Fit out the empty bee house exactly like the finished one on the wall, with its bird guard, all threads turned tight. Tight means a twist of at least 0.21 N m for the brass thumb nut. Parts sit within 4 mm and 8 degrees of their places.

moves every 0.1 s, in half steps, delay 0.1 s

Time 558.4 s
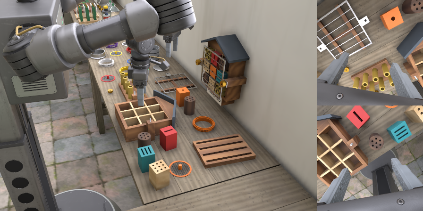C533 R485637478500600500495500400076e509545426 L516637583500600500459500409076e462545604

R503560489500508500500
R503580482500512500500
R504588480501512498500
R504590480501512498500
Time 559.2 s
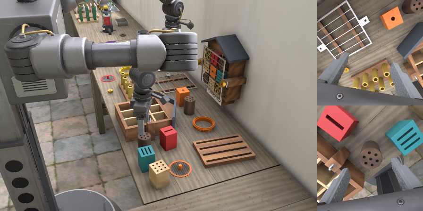C533 R487670472500600500482500402076e513574425 L517637583500600500459500409076e462545604

R500520500
hold
hold
hold
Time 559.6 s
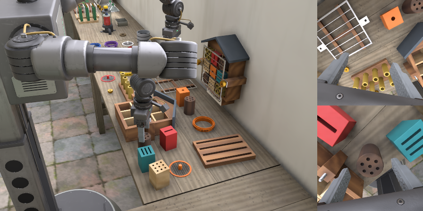C533 R487674472500600500482500402076e513576425 L517637583500600500459500409076e462545604

hold
R499502502500500500487
R498506501
R498510499
R500510500
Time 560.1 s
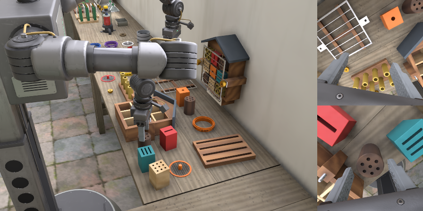C533 R487675472500600500482500402063e513577426 L517637583500600500459500409076e462545604

R500512500
R498512499
R498512499
R500510500
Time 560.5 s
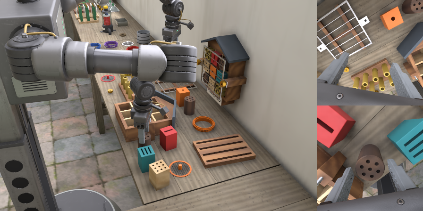C533 R486677472500600500482500402063e513579426 L517637583500600500459500409076e462545604

R500510500
R500510500
hold
hold
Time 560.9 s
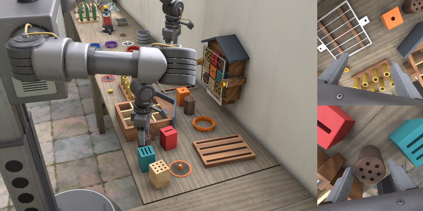C533 R487679472500600500482500402063e513581426 L517637583500600500459500409076e462545604

hold
R500500500500502500460
R501500498500502500460
R501500498500500500460
R500500500500500500490
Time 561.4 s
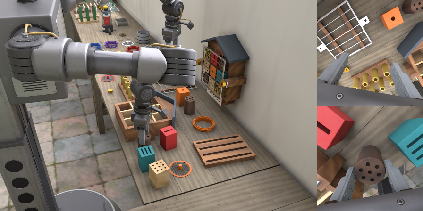C533 R487679472500600500482500402051e513581425 L517637583500600500459500409076e462545604

R500490500500500500490
R500470500500500500490
R500444500
R498414501
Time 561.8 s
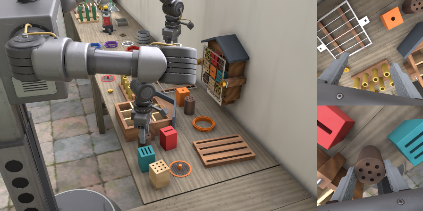C533 R487675472500600500482500402050e513576425 L517637583500600500459500409076e462545604

R501396504e496404499
R506392516
R514406538
R527442569
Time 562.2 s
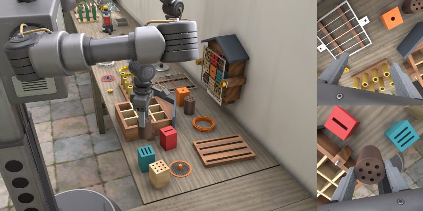C533 R488654474500600500482500402050e512557426 L516637583500600500459500409076e462545604

R539474593
R544494605
R544502603
R543508601
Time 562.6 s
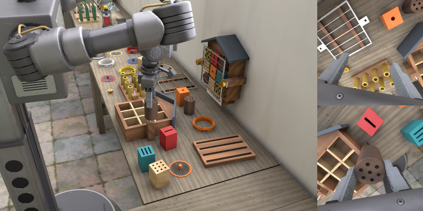C533 R496648494499600500482499402050e510556442 L517637583500600500459500409076e462545604

R535518584
R522538551
R512552522e495530530
R505550506e500532513
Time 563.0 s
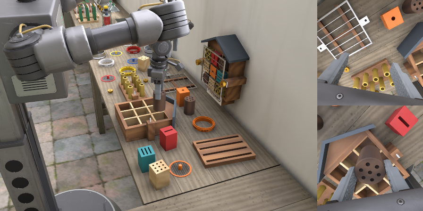C533 R502654509499600500482500402050e508561454 L516637583500600500459500409076e462545604

R500536500e500524508
R499518498e502514501
hold
hold
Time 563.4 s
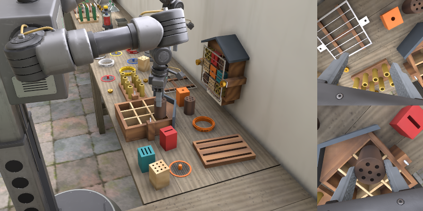C533 R502661509500600500482500402050e508565455 L517637583500600500459500409076e462545604

hold
R500504500
R498508499
R498512501
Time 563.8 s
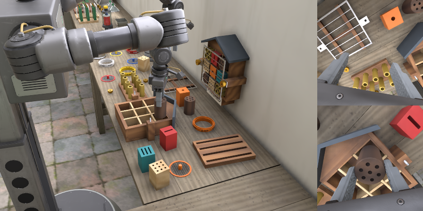C533 R502661509500600500482500402050e508565455 L517637583500600500459500409076e462545604

R499516502
R500524500
R500532500
R500544500
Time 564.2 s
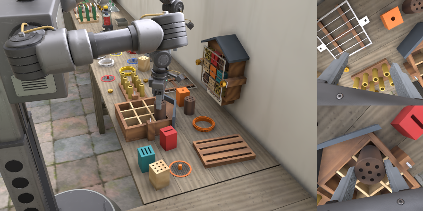C533 R502666509500600500482500402050e508569456 L517637583500600500459500409076e462545604

R501552498
R499546498
R498534499
R500516500
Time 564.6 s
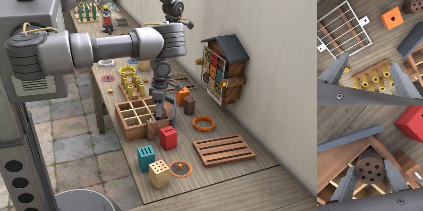C533 R502675509500600500482500402050e508576457 L517637583500600500459500409076e462545604

hold
R500500500
hold
R500500500500500500510
R500500500500500500506
hold
